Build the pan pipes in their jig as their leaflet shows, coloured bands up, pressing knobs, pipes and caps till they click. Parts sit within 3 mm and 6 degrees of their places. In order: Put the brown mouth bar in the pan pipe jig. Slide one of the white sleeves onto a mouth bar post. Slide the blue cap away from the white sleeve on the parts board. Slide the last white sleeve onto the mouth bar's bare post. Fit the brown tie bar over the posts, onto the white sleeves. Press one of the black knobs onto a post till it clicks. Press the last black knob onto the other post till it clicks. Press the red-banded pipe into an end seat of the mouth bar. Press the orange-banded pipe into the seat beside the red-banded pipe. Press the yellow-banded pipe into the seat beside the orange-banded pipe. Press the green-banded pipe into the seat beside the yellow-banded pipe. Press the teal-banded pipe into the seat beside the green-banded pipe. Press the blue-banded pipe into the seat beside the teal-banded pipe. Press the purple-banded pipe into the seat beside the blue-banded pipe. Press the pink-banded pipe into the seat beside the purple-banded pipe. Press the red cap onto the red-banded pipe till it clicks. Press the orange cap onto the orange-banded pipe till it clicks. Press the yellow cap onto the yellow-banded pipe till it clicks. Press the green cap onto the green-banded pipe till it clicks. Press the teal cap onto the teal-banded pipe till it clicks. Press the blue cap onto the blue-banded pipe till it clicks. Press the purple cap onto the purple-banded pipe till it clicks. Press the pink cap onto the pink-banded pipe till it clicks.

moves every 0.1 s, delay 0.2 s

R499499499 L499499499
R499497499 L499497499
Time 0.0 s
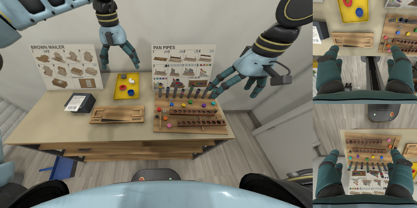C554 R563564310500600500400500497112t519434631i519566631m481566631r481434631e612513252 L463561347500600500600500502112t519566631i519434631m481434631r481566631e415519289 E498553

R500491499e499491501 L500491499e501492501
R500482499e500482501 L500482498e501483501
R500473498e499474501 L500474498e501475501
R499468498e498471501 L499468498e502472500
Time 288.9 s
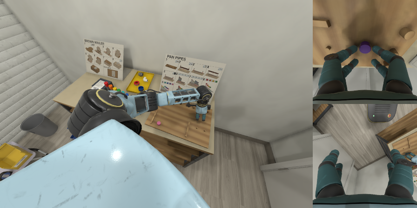C553 R601564226500600500439500579112t519434631i519566631m481566631r481434631e583513151 L575657341524597492533500595032t518524631i519476631m481476631r481524631e488597326 E552553

Lt500495500i500505500m500505500r500495500
L499499499t500495500i500505500m500505500r500495500
Lt500499499i500503499m500502499r500498499
L499498499t500496498i500508497m500506498r500494498
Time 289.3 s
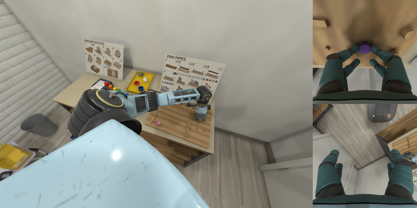C553 R601564226500600500439500579112t519434631i519566631m481566631r481434631e583513151 L576658341524597492533500595023t518519631i519480631m481481631r481519631e488597326 E552553

L499495500t500492497i500514495m500511496r500490496
L497486500i500515494m500512495r500489495
L491476502t500490497i500515495m500510496r500490496
L473469506t500490497r500494498
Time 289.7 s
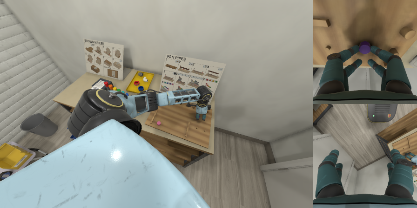C553 R601564226500600500439500579112t519434631i519566631m481566631r481434631e583513151 L576657341524597492533500595021t518518631i519481631m481488629r481513629e488597326 E552553

L454465510m500503499e456498515
L437467513i500515495
L427471515
L422476516
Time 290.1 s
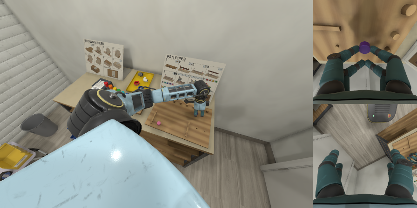C553 R600564226500600500439500579112t519434631i519566631m481566631r481434631e583513151 L565646343525597493532499595020t518517631i519481631m481494627r481507627e473596331 E552553

L420479517
L420481517
L422484516
L436487513
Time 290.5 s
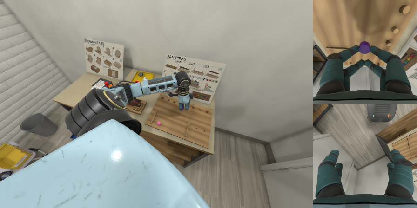C553 R601564226500600500439500579112t519434631i519566631m481566631r481434631e583513151 L542638348525596493532498595020t518517631i519481631m481494627r481507627e454591335 E552553

L452491510
L463493507499501501500
L468494505499501501500e494410511
L468494504499502501500e508397509
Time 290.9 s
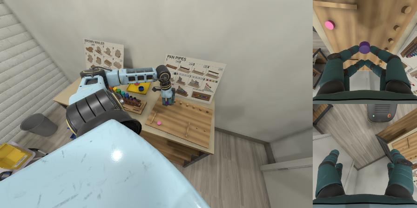C553 R601563226500600500439500579112t519434631i519566631m481566631r481434631e584513151 L520634353525596493532499595020t518517631i519481631m481493627r481507627e433572336 E552553

L454492508
L436490515
L422489519500498500500
L416490520
